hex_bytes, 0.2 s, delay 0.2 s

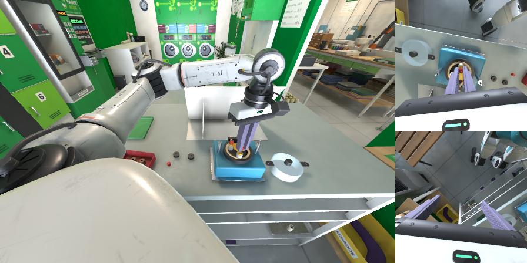R 466 184 -114, 0 100 0, -67 0 74, 128. L 156 328 325, 0 100 0, -94 0 -33, 13. Base. Head 48 39. Camera 1322, 0 63 78, 100 0 0

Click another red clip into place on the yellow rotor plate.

80080080080080080000080180081A800800800F08800800800800800
